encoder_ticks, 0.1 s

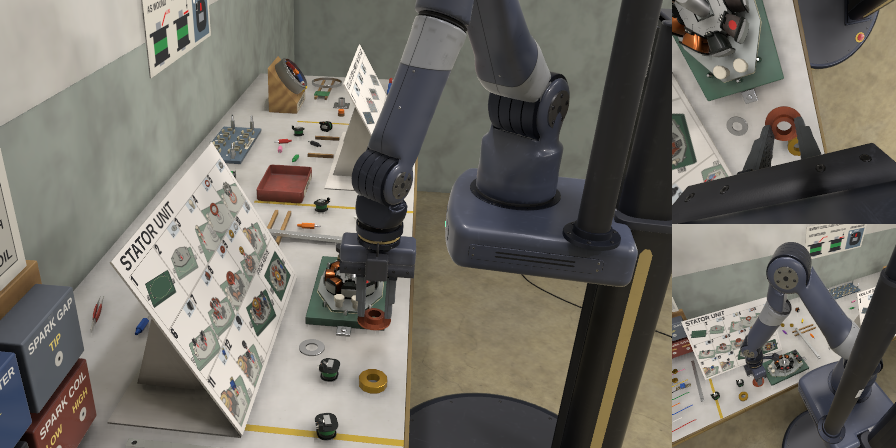R joints -57 46 106 -1 28 -39, 264 315 883, 0 0 -100, -99 -12 0, 31. Torso joints 587. Base. Camera 136 1190 1483, 19 -87 -46, -97 -22 2
1398,2571,3250,2042,2369,1602,31,587,0,0,2048

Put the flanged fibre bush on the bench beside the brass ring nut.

1393,2639,3234,2051,2316,1598,25,587,0,0,2048
